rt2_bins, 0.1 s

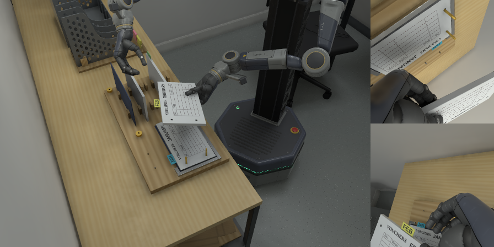R 649 -262 1066, 11 89 -43, 79 -35 -51, 24, tips 15 27 124, 21 66 125, 4 66 125, -13 66 121, -27 69 109. L 596 -105 958, 85 -32 41, -42 4 90, 4, tips 16 -36 125, 21 -56 126, 4 -55 125, -12 -55 120, -27 -51 109. Base. Camera 1349 390 1843, -54 -37 -75, -53 85 -3

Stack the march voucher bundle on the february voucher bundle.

0 124 122 124 115 123 127 192 128 128 128 128 128 128 128 128 128 128 128 128 128 128 128 130 128 123 129 139 136 255 128 128 128 128 128 128 128 128 128 128 128 128 128 128 128 128 128 128
